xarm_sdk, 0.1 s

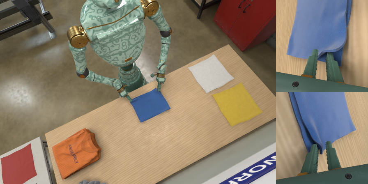R 312 -115 838, 72 25 -64, 68 -9 73, 18. L 344 158 842, 60 -46 -65, -69 11 -71, 18. Base. Camera 795 -138 2189, -36 8 -93, 44 89 -9
right.set_servo_cartesian([312.3, -115.1, 838.5, 131.5, -13.8, 97.3])
right.set_gripper_position(136)
left.set_servo_cartesian([344.2, 158.5, 841.6, -132.4, -14.4, -114.6])
left.set_gripper_position(139)
base.move(0.0, 0.0, 0.0)

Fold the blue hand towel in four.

right.set_servo_cartesian([296.9, -119.6, 840.2, 131.4, -13.8, 97.3])
left.set_servo_cartesian([331.0, 165.8, 843.3, -132.4, -14.3, -114.7])
base.move(0.0, 0.1, 0.0)
